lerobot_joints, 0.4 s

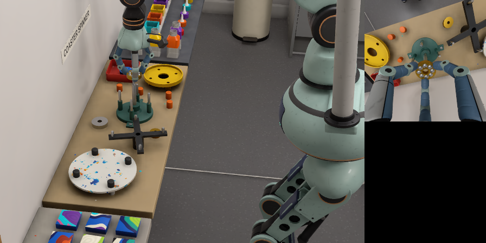R joints -13 31 97 -2 45 -40, 502 117 944, 1 0 -100, 59 81 1, 36, tips 0 -26 146, 23 13 146, -23 13 146. Torso joints 291. Base. Camera -41 1542 1840, 22 -79 -57, -96 -28 2
{"j1.pos": -12.8, "j2.pos": 31.0, "j3.pos": 96.8, "j4.pos": -2.0, "j5.pos": 44.7, "j6.pos": -39.8, "grip.pos": 25, "thumb_x.pos": 0.0, "thumb_y.pos": -25.8, "thumb_z.pos": 145.8, "index_x.pos": 23.3, "index_y.pos": 13.0, "index_z.pos": 146.0, "middle_x.pos": -22.6, "middle_y.pos": 12.7, "middle_z.pos": 145.9, "t1.pos": 290.7, "forward.pos": 0.0, "left.pos": 0.0, "turn_left.pos": 0.0}

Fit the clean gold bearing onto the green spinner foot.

{"j1.pos": -12.8, "j2.pos": 34.5, "j3.pos": 97.1, "j4.pos": -2.2, "j5.pos": 41.0, "j6.pos": -39.6, "grip.pos": 15, "thumb_x.pos": 0.0, "thumb_y.pos": -15.7, "thumb_z.pos": 141.9, "index_x.pos": 8.3, "index_y.pos": 4.7, "index_z.pos": 139.1, "middle_x.pos": -9.3, "middle_y.pos": 6.2, "middle_z.pos": 140.0, "t1.pos": 290.7, "forward.pos": 0.1, "left.pos": 0.0, "turn_left.pos": 0.0}
